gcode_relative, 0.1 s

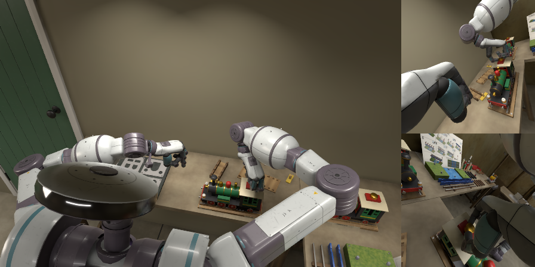R 603 -350 159, -1 -1 -100, -88 -47 1, 10, tips 24 36 133, 26 79 135, 9 54 87. L 606 -33 223, 16 -30 -94, -68 66 -33, 0, tips 30 -55 100, 26 -59 153, 8 -54 93. Base. Camera -212 -284 1115, 75 15 -64, 21 -98 1

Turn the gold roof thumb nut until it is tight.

T1 G91 G1 X0.0 Y0.0 Z0.0 A0.0 B0.0 C0.0 S0.0
T1 M100 (middle) 0.0 0.2 -1.3
